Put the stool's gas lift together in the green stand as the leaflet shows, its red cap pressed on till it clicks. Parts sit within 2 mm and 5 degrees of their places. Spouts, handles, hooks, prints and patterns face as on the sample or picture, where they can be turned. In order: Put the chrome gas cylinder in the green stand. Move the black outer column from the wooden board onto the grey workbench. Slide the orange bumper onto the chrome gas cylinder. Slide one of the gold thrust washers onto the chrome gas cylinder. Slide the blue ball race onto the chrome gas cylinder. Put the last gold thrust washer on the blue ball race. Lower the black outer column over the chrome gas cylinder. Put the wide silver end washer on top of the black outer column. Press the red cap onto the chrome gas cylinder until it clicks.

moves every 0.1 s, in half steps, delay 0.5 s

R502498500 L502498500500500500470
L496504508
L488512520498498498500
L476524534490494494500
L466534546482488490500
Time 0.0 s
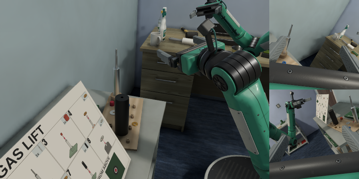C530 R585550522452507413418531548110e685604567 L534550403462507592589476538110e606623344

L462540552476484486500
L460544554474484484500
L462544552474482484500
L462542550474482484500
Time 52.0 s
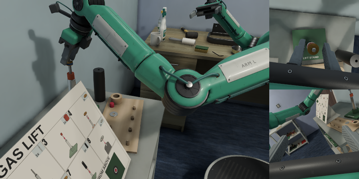C530 R585550522452507413418531548110e685604567 L446575428457589516535500594036e535568366

R502500502 L535556590502498502500
L515556600
L505548596500498504500
L503540590
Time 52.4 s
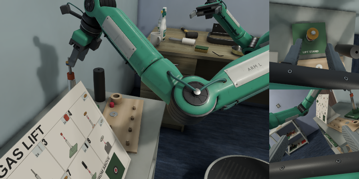C530 R585550522452507413418531548110e685604567 L456576427456588516535500594059e539570358

L505528570502500504500
L508518550502500502500
L508510526
L506502510
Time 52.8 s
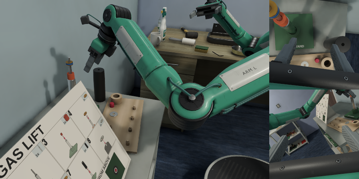C530 R585551522452507413418532548110e685604567 L465588444454588516533500594070e539577365

hold
hold
L504508504
L506520510
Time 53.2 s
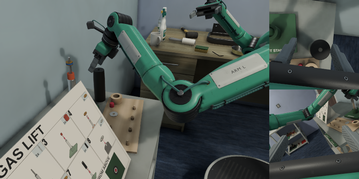C530 R585551522452507413418531548110e685604567 L465595460453587516532500595070e537581377

L508538508
L506552504e512526504
L504554502e514528504
L502544500
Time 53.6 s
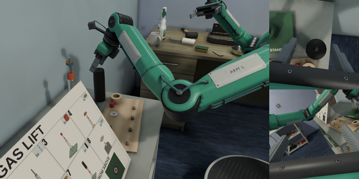C530 R585550522452507413418531548110e685604567 L466596461453587516532500595070e537581378

L502526498
L502512498
hold
L502498500
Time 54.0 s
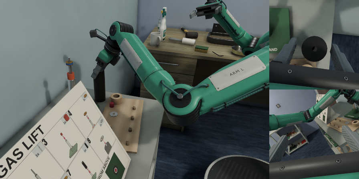C530 R585551522452507413418531548110e685604567 L466605463453587516532500595070e539585378

L502498500500500500460
L502498500500500500460
L502496500500500500460
L504496500500500500460
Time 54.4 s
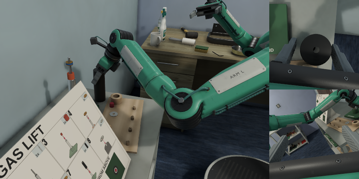C530 R585550522452507413418531548110e685604567 L466610463453587516532500595070e541588378

L504494500500500500490
L502478500500500500490
L502456498500500500490
L504428488500502502500
L506410474500504502500
